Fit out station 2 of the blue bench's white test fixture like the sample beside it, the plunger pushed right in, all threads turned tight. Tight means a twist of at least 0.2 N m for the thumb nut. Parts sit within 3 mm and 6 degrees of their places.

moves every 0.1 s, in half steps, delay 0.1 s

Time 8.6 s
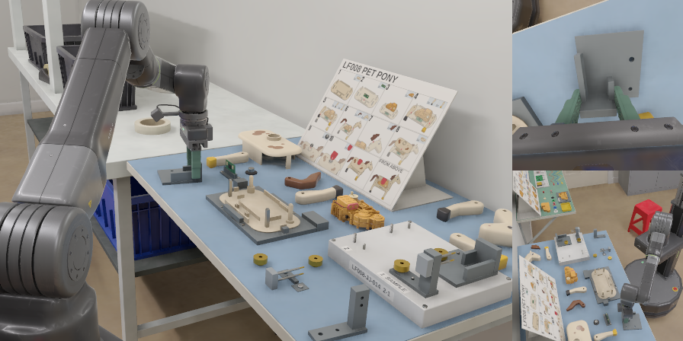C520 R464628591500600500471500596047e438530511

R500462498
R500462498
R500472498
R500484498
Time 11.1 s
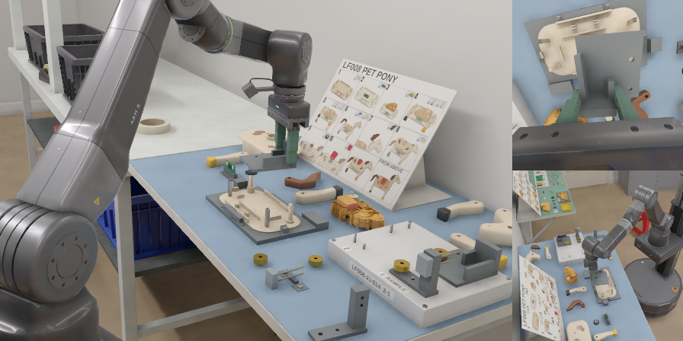C520 R520602549500600499462500593047e464509484

R583492435500496498500
R583492435500496500500
R583492435500494500500
R583492435500494500500
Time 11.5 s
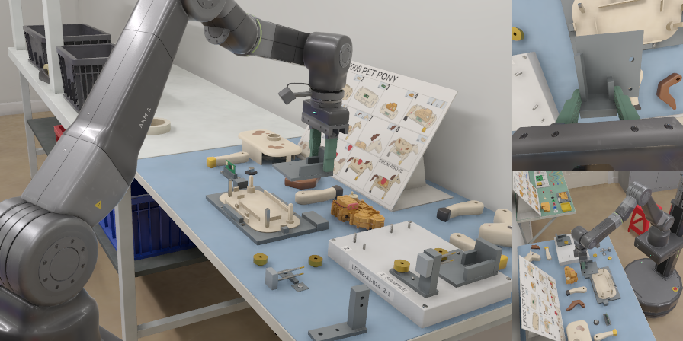C520 R540600534500600500459500591047e475509477

R583492435500496500500
R583492435500496500500
R583492435498496500500
R583494435499496498500
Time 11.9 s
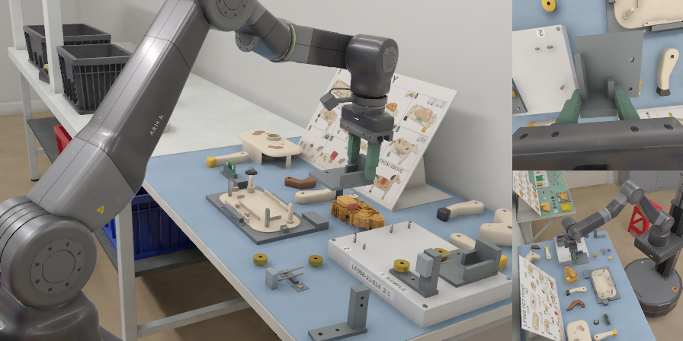C520 R558599520499600500455500589047e485513472

R580500437500496500500
R580506437500496500500
R573520441
R563534451
